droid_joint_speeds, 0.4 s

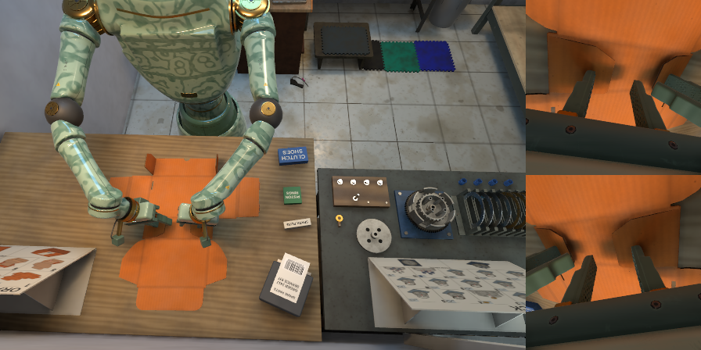R joints 84 12 -81 50 118 -82 55, 629 -41 33, 0 42 -91, 1 -91 -42, 45. L joints 84 13 -81 50 119 -82 55, 631 52 33, 0 -41 -91, 1 -91 41, 45. Torso joints 270. Base. Camera 893 291 984, -41 -2 -91, -1 100 -1

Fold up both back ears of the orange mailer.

[0.19, 0.18, -0.08, 0.27, 0.05, -0.29, 0.31, 0.59, 0.19, 0.19, -0.08, 0.30, 0.03, -0.27, 0.32, 0.59, 0.000, 0.000, 0.000, 0.000]
